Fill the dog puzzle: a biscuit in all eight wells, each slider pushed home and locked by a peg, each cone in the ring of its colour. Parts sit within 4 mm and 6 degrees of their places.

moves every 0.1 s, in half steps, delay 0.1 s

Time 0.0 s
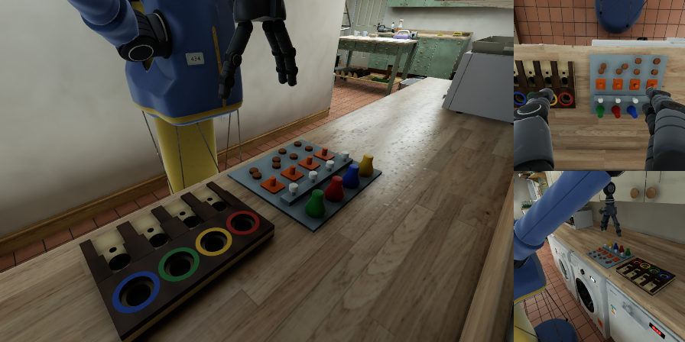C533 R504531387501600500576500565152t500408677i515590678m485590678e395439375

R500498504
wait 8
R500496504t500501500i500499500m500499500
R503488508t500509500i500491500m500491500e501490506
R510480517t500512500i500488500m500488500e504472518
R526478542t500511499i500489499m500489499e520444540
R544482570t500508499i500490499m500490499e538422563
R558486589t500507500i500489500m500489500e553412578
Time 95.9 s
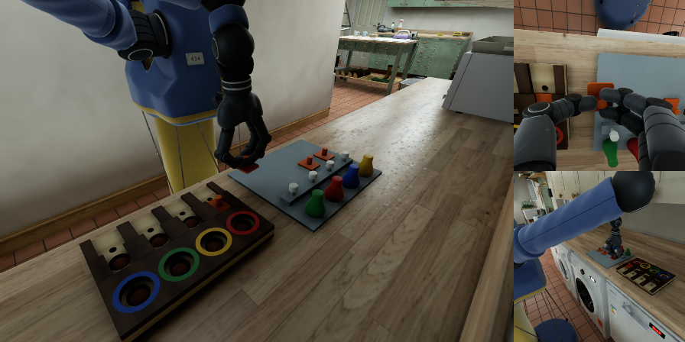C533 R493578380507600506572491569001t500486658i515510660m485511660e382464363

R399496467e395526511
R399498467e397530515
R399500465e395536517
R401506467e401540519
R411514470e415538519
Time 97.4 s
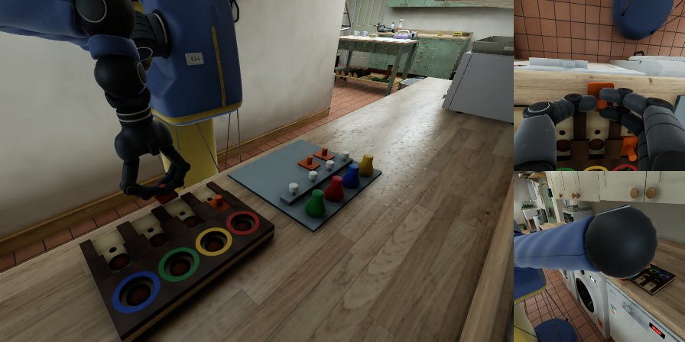C533 R447588363506600505572492568001t500486658i515509659m485511660e337481370

hold
hold
R508496495500506500500
R515496487500510500500
R522498478500508500500e521494492
R528498473e525488492
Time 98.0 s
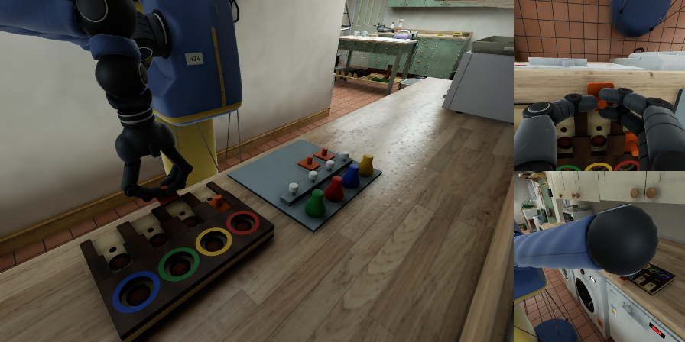C533 R449588361506600505575492565001t500486658i515509659m485511660e338481369

R533500469
R535500467
R535500465
R537498463
R537498463e541492488
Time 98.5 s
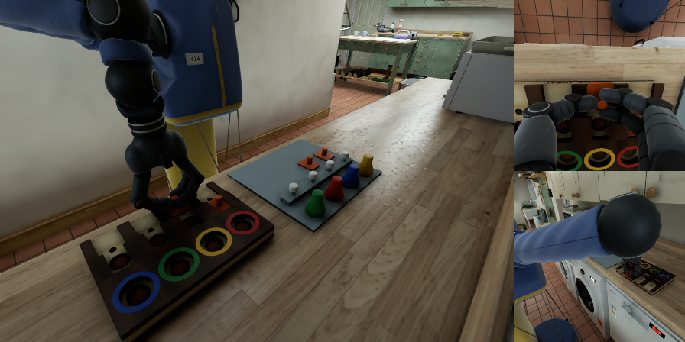C533 R458588352506600506576492565001t500487658i515509659m485510659e348478366

R537498465e541492488
R535498467e537496489
R531498469e535496491
R522496478
R513496489
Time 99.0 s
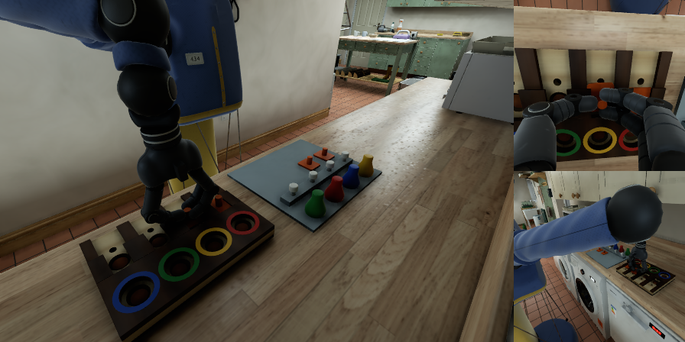C533 R467588342506600506576492565001t500487658i515509659m485510659e358475363

hold
R502498502
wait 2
R500498504i500497499
Rt500501499i500501500m500500499
Rt500495500i500507500m500506500
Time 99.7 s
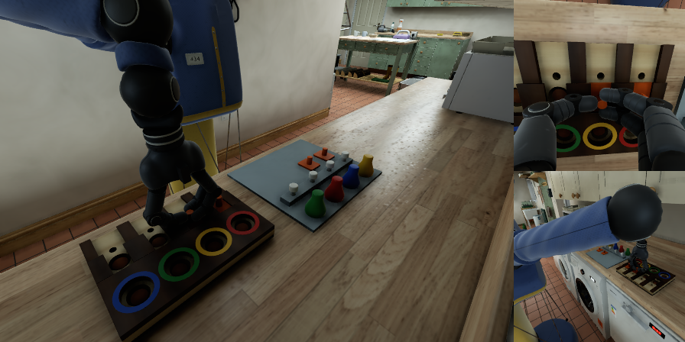C533 R468588341506600505576492565001t500487658i515509659m485510659e360475363

R500494504t500491501i500511501m500510501
R500484504t500491502i500511501m500510501
R500470504t500495501
R507466509i500503500m500503500
R518468519
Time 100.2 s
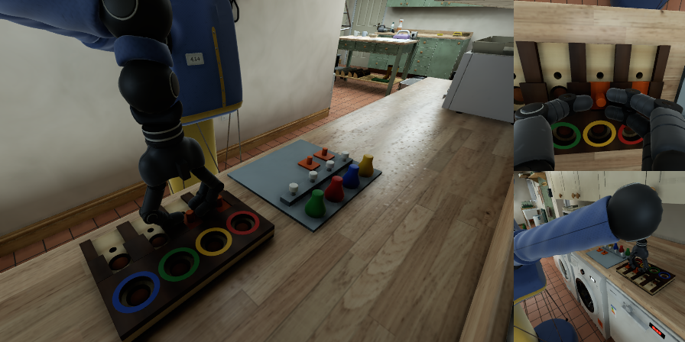C533 R468586341506600505576492565020t500478659i515521660m485520660e360474363

R542476541
R565482559e556480493
R581490571500498500500e572480492
R585492577e578484491
R585496579500498500500e580490491
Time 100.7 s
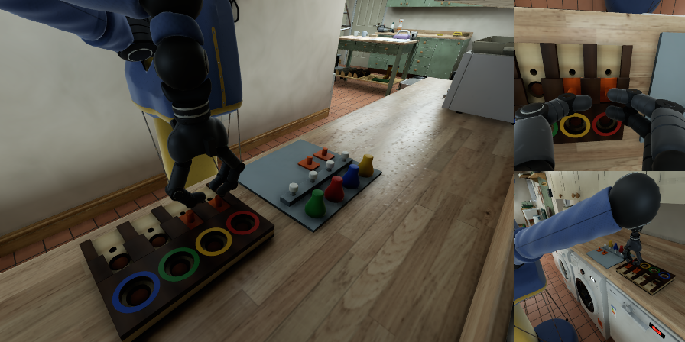C533 R481581352506600505575492565021t500477659i515521660m485521660e370469362

R585496577e582492493
R585498579e582494495
R585496577502498498500e584494499
R585498577e587492502
R585498575500498500500
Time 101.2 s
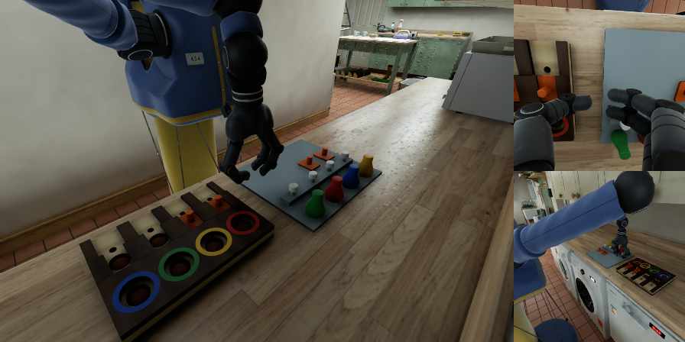C533 R503580372505600505575493566021t500477659i515521660m485521660e393465362

R583496577500498500500
R585496577500496498500
R583500577e589500512
R583500575e592498518
R581504573e590504518
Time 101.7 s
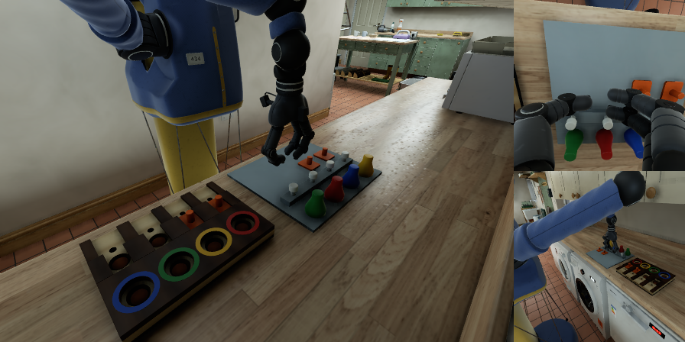C533 R525581392505600505573493568021t500477659i515521660m485521660e419463364

R570510564e580512517
R552518548
R535524533500498498500
R518520517
R505514508
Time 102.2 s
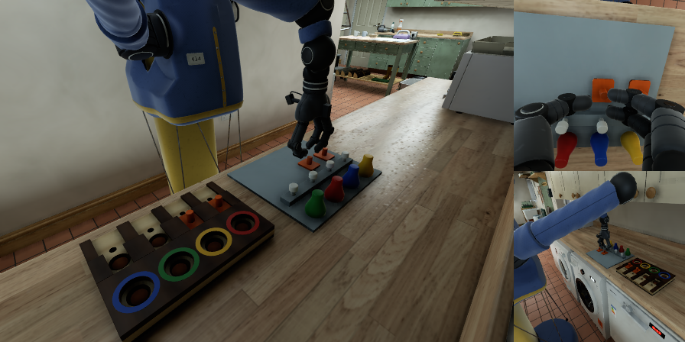C533 R542585406505600505573493568021t500477659i515521660m485521660e438464369

R500506504
hold
R500498504500500500500
hold
hold
hold
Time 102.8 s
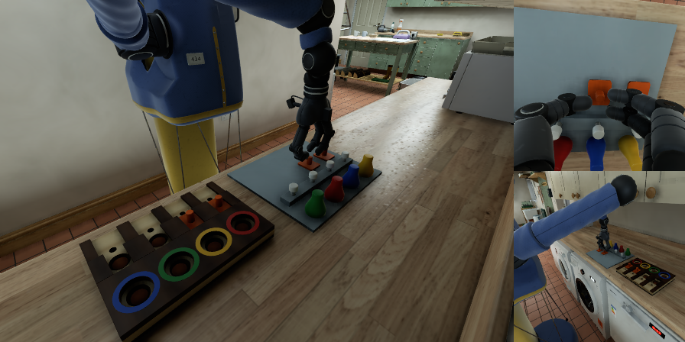C533 R542587407506600505572492569021t500477659i515521660m485521660e439466368

hold
R500498502
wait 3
R498508502t500506500i500495500m500495500
R498518502
R500522502t500506500m500495500
R500518502t500504500i500495500m500495500
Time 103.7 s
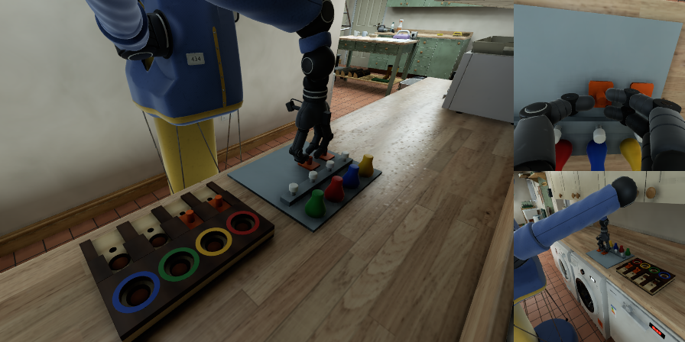C533 R542590407506600505572492569013t500482659i515518660m485517660e439467368

R500512502i500495500m500495500
R500506502t500503500i500495500m500495500
Rt500504500i500495500m500495500
R500496504t500499500i500495500m500495500
R498482504i500495500m500495500e496490502
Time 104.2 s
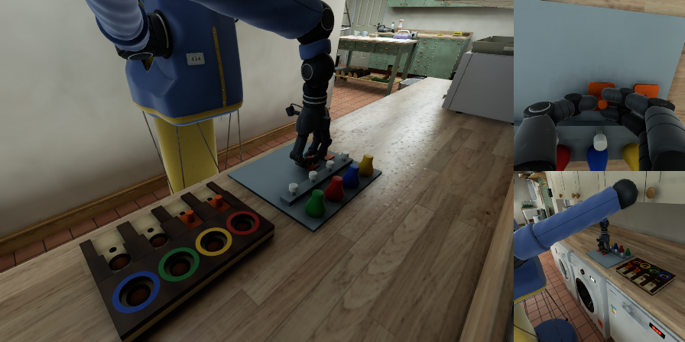C533 R542593407506600505572492569003t500486659i515512660m485512661e440470367

R496468500t500501499i500499499m500499499e488480503
R479450492t500505497i500499498m500499498e468472501
R458442482t500507496i500498497m500498497
R431448468t500506497
R414468459m500496498
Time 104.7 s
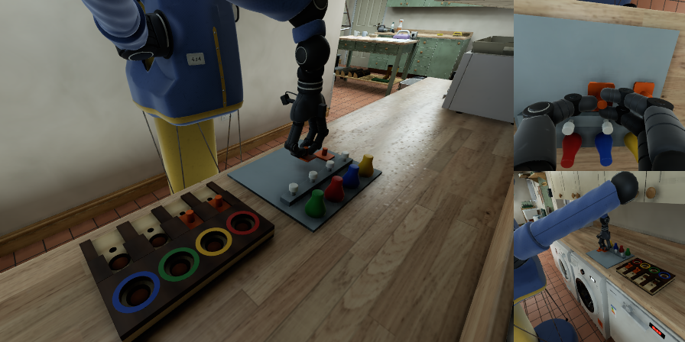C533 R536582403506600505572492569002t500486658i515511660m485510660e433464368

R406484454e402498481
R403492452e398500483
R406496454e398506485
R406498454e396512487
R403498452e395514491
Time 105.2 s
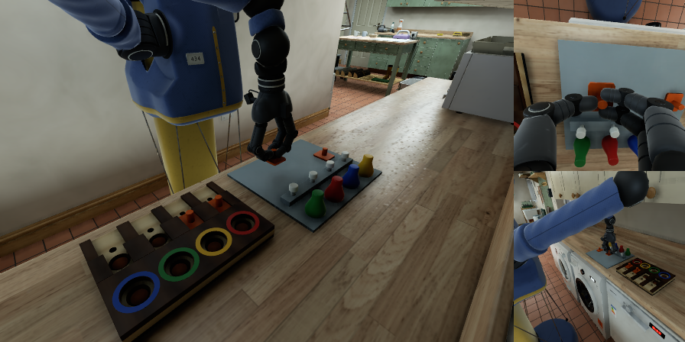C533 R511579391506600505572492569001t500487658i515511659m485510660e406462363

R404496454e393516495
R401496452500500502500e394518499
R404498454e398518503
R403498452e398520507
R404498454e398526509
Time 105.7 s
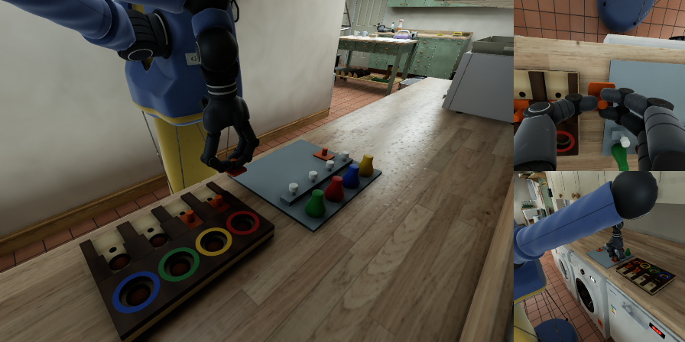C533 R485579377506600506572491569001t500487658i515511659m485510660e377466362

R404496454e399530513
R404498454e401530517
R405498452500500502500e405534518
R405498452e408532522
R405498452e410536524
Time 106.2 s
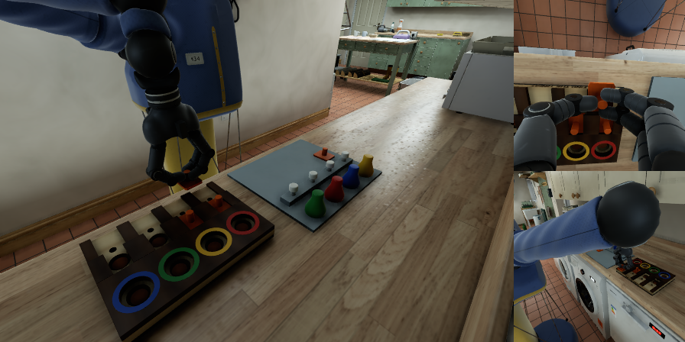C533 R460579364506600506572491568001t500487658i515511659m485510660e350474366

R406502454e414540526
R414510459e426544523
R424518462e438538522
R447524472
R469528485
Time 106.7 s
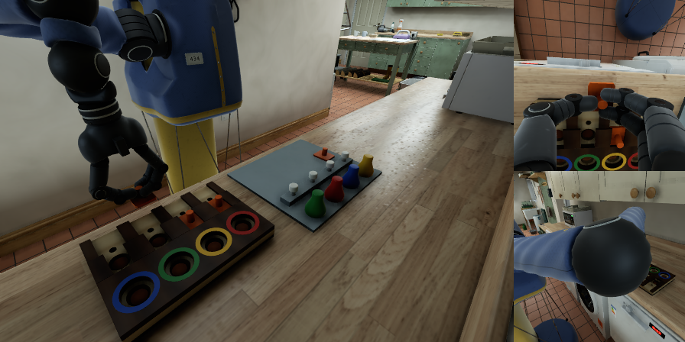C533 R437583352506600506572491568001t500487658i515511659m485510660e329484373

R486524495
R494514499
R500504502
hold
hold
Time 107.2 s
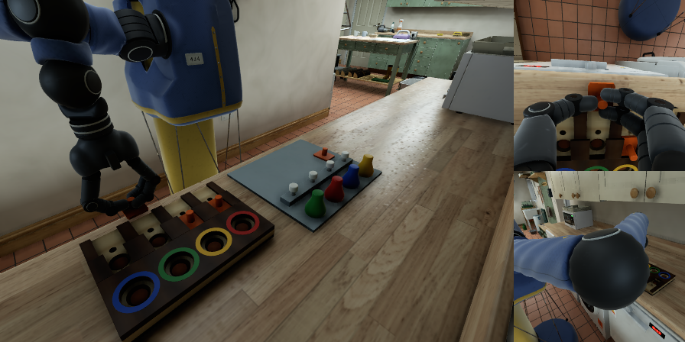C533 R434588350505600506572492568001t500487658i515511659m485510660e326487374

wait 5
R506496495
R513496487
R522498478
R528500473
R533500469
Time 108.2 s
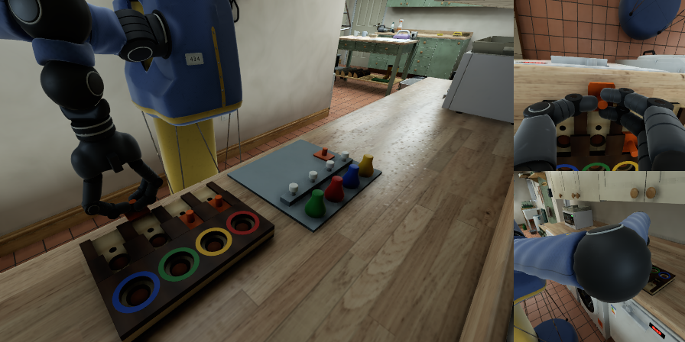C533 R437588347505600506572492568001t500487658i515511659m485510660e329486372

R535500467e537484485
R535498465e539484485
R535498465e541488484
R537498465e541490484
R537496465e541492484
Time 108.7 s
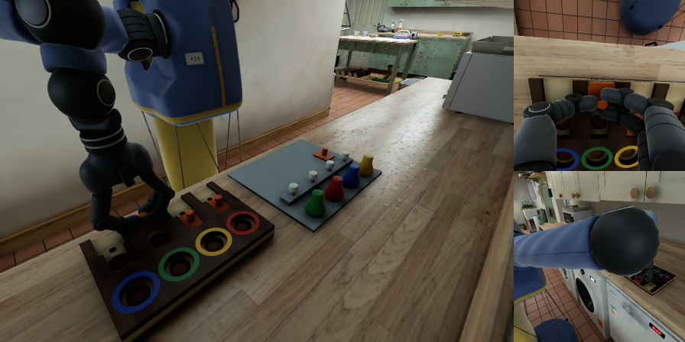C533 R446588338505600506572492568001t500487658i515511659m485510659e340481368

R535496465e537492487
R531496469
R522496480
R513496491
R506496497
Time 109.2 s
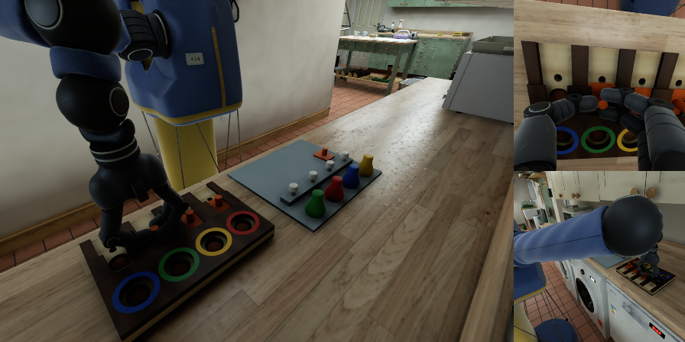C533 R454588329505600506572492568001t500487658i515511659m485510659e351479364

hold
hold
hold
hold
hold
